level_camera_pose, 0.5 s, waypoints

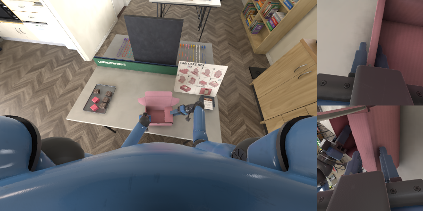R 122 830 348, -79 62 0, 62 79 0, 36. L -118 895 353, -8 84 54, 100 9 1, 16. Base. Head 0 63. Camera 920, 0 89 46, 100 0 0
R530708337421562500562579500036 L471724338492584554600509501016 B500500500 E500500

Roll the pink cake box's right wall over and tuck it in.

R530708338421562500562579500036 L470726339489582556599512501011
